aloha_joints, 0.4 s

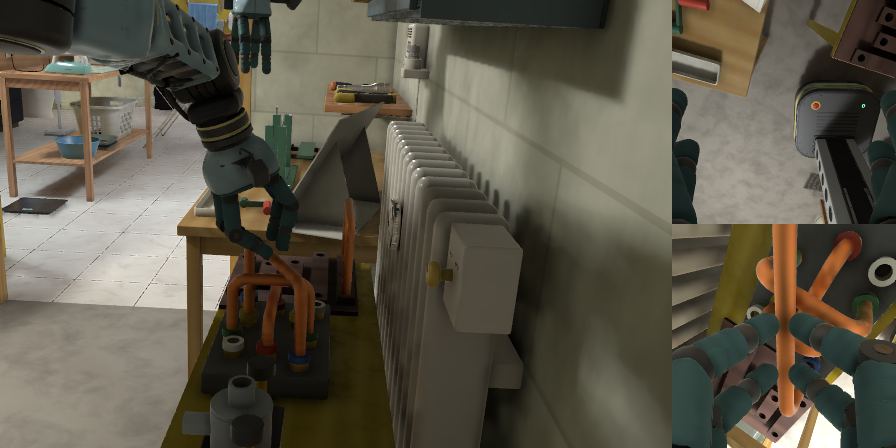R joints 104 60 -114 127 -111 65 62, 460 -187 860, 37 7 -93, -91 -16 -37, 5, tips 19 -10 131, 19 11 131, -19 11 131, -19 -12 131. L joints 122 49 -108 84 -71 99 -57, 513 288 1038, 0 0 -100, 0 -100 0, 112, tips 19 66 131, 19 -66 131, -19 -66 131, -19 66 131. Torso joints 620. Base. Camera 312 -932 1119, 29 91 -30, 96 -28 6
[2.124, 0.863, -1.887, 1.463, -1.233, 1.721, -1.002, 1.00, 0.019, 0.066, 0.131, 0.019, -0.066, 0.131, -0.019, -0.066, 0.131, -0.019, 0.066, 0.131, 1.823, 1.042, -1.990, 2.211, -1.935, 1.132, 1.090, 0.04, 0.019, -0.010, 0.131, 0.019, 0.011, 0.131, -0.019, 0.011, 0.131, -0.019, -0.012, 0.131, 0.620, 0.000, 0.000, 0.000]

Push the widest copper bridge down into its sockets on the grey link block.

[2.123, 0.863, -1.888, 1.464, -1.234, 1.720, -1.001, 1.00, 0.019, 0.066, 0.131, 0.019, -0.066, 0.131, -0.019, -0.066, 0.131, -0.019, 0.066, 0.131, 1.816, 1.027, -2.022, 2.196, -1.962, 1.101, 1.104, 0.00, 0.019, -0.005, 0.130, 0.019, 0.006, 0.130, -0.019, 0.005, 0.130, -0.019, -0.007, 0.130, 0.620, 0.000, 0.000, 0.000]
